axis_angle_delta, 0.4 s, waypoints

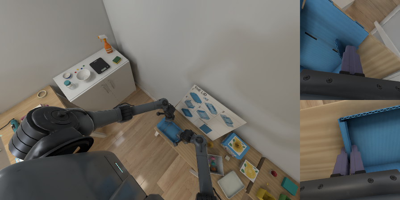R 414 -102 24, 0 0 -100, -1 100 0, 9. L 461 62 26, -1 -18 -98, 89 44 -8, 0. Base. Camera 202 42 936, 28 28 -92, 71 -71 0

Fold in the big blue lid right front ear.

right position: 0.1 -0.1 0.0; rotation: -0.09 -0.26 -0.96 0.6; gripper: 0.0
left position: -1.3 -4.4 -0.1; rotation: -0.01 0.18 0.98 16.4
